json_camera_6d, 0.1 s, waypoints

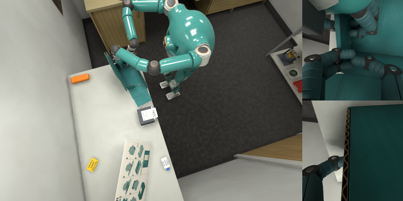R -240 -323 1272, -46 48 75, 47 85 -25, 4, tips 0 -9 129, 12 12 130, -12 12 130. L -263 -302 1207, -10 17 98, 45 89 -11, 0, tips 0 6 128, 12 -3 130, -12 -4 130. Base. Camera 1145, -1 -29 -96
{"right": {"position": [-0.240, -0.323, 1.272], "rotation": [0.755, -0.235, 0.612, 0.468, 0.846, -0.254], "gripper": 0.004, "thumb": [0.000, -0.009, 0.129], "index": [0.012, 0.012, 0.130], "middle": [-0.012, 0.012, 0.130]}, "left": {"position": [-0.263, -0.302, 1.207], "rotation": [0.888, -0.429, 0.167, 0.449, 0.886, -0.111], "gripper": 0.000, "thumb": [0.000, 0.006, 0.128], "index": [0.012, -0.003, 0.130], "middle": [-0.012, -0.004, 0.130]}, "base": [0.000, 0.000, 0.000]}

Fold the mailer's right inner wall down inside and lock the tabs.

{"right": {"position": [-0.240, -0.322, 1.272], "rotation": [0.756, -0.233, 0.611, 0.469, 0.845, -0.257], "gripper": 0.000, "thumb": [0.000, -0.007, 0.127], "index": [0.012, 0.009, 0.128], "middle": [-0.012, 0.008, 0.128]}, "left": {"position": [-0.263, -0.297, 1.221], "rotation": [0.888, -0.429, 0.167, 0.449, 0.886, -0.114], "gripper": 0.000, "thumb": [0.000, 0.007, 0.128], "index": [0.012, -0.004, 0.130], "middle": [-0.012, -0.003, 0.130]}, "base": [0.001, 0.001, 0.000]}
